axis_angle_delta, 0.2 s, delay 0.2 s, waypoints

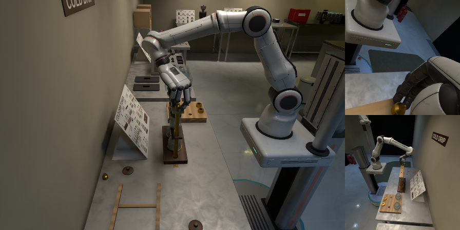R 530 -47 351, 1 0 -100, -73 69 0, 19, tips 20 44 176, 34 84 178, 9 84 177, -14 61 79, -31 60 72. Base. Camera 622 829 840, -7 -85 -53, -100 6 3

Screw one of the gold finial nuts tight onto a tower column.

position: 0.0 -0.1 -0.1; rotation: 0.36 -0.05 0.93 0.8; gripper: 2.9; thumb: 0.0 -0.6 0.0; index: -0.1 0.8 0.0; middle: 0.0 0.8 0.0; ring: 0.0 -0.1 0.2; little: 0.0 -0.1 0.2
base: 0.0 0.0 0.0
